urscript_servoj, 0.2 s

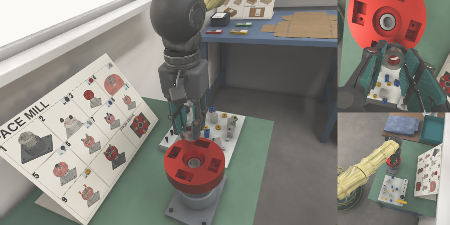R joints 123 12 58 89 -56 -71 -17, 759 85 204, 0 0 -100, 98 -19 0, 31. Torso joints 568. Base. Camera 658 434 522, 30 -73 -61, -95 -28 -14
servoj([2.1404, 0.2174, 1.0192, 1.5590, -0.9761, -1.2307, -0.3026])
rq_move(184)
set_torso([0.568])
set_base([0.000, 0.000, 0.0000])

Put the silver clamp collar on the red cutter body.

servoj([2.1355, 0.1604, 1.0379, 1.5431, -0.9632, -1.2199, -0.2617])
rq_move(254)
set_base([0.000, 0.000, 0.0006])
